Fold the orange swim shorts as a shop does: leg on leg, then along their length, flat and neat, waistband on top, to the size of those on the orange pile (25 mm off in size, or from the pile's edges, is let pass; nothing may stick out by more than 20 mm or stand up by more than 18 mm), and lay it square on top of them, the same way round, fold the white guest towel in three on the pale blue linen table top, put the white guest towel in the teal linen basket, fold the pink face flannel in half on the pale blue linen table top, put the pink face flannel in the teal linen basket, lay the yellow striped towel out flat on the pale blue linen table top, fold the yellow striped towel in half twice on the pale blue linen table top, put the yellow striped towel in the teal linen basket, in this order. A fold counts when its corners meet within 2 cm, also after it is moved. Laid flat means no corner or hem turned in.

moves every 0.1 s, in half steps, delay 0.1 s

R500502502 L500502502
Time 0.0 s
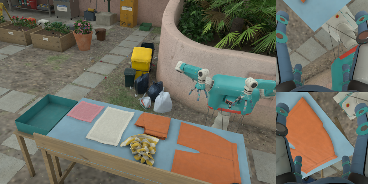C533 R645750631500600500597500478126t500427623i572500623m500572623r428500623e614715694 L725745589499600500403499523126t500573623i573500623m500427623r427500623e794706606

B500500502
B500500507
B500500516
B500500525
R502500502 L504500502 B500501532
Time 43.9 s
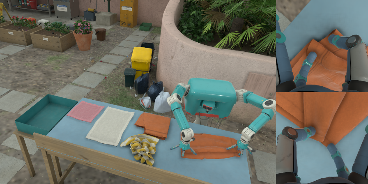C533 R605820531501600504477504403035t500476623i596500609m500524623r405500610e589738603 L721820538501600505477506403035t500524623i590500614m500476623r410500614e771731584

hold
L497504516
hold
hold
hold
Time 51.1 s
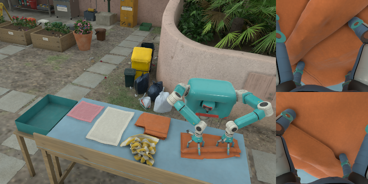C533 R634822550500600500599500512110t500438624i596500609m500562623r405500610e588735604 L698822555500600500400500504110t500562623i590500614m500438623r410500614e761734582

hold
Rt500500499
Lt500499501m500499500
R502504512
R502506512
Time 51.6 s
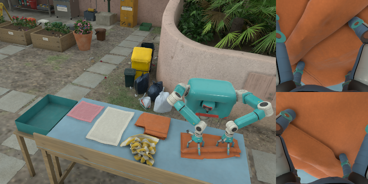C533 R634822550500600500599500512110t500438623i596500609m500562623r405500610e588735604 L698822555500600500400500504110t500562623i590500614m500439623r410500614e761734582

hold
hold
L500502504t500499500
R504502512t500500501 L500500502
R504502510 L502498500
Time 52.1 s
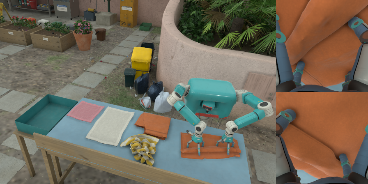C533 R634822550500600500599500512110t500438623i596500609m500562623r405500610e588735604 L698822555500600500400500504110t500562623i590500614m500438623r410500614e761734582

R506504506m500499501 L502498498
R508504504 L500498494
R508504504 L500500490
R508506502502494502500m500499500 L500502490
R508506500 L500502490
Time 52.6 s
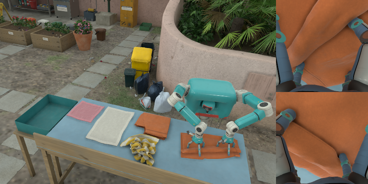C533 R635822547500600500599500512110t500438623i596500609m500562624r405500610e589736603 L698822552500600500400500504110t500561623i590500614m500438623r410500614e761735581

R510506498 L502500486
R512508498502494500500 L501500484500502500500t500501500
R514508498504494500500 L499502484m500501500
R516510499504492500500 L500504486
R518510503 L500504490500504498500
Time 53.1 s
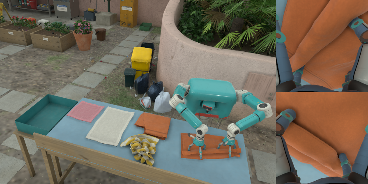C533 R635822540500600501599500512110t500438623i596500609m500561623r405500610e593739601 L698822546500600500400500504110t500562623i590500614m500438623r410500614e760737581

R518510511504490502500 L500502498502504498500
R519512521t500500499 L498502506
Rm500501499
hold
hold
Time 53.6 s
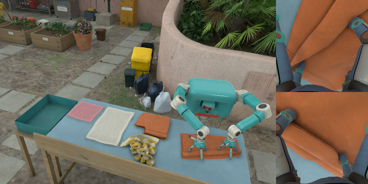C533 R635822536500600500599500512110t500438623i596500609m500561623r405500610e596741599 L698822542500600500400500504110t500562623i590500614m500439623r410500614e759738580

R517510533 L498504514
R517510529504490500500 L498502510
R517508525502490500500t500500501 L498502508
R517508521m500500501 L498502506502506500500
R519508519500488502500 L498502506
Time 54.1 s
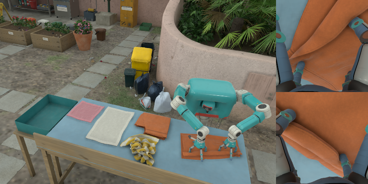C533 R635821534500600499599500512111t500438623i596500609m500562623r405500609e596741599 L698821540500600500400500503110t500562623i590500614m500439623r410500614e758738580

R523512519 L498504504502506498500
R525514517502486500500 L496504504
R527516519 L496506506504508498500
R531518523504484500500 L494508508t500499500
R537520525 L494510510504510498500
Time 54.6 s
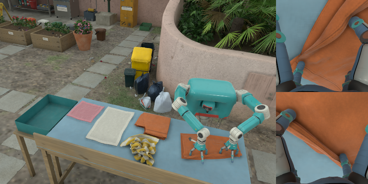C533 R635821527500600495599500512111t500438623i596500609m500562623r405500609e599744598 L698821534500600501400500504110t500562623i590500614m500439623r410500614e756740580

R539520529504482502500 L492510512
R543522535 L491512516504512498500
R545522539506480500500 L491512522
R545522543506478500500 L489512528506514498500
R545518547504478502500 L487508532
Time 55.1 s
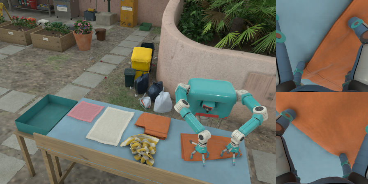C533 R635821521501600492599500512111t500438623i596500609m500562623r405500609e604747596 L698821527500600500400500504109t500562623i590500614m500439623r410500614e753743579

R548512551502480502500 L485502536
R548500553500480500500e550532488 L485490538506516496500
R544492553500480500500 L483482543
R542488553502480502500 L483480547508518496500
R542490553504482502500 L484484551
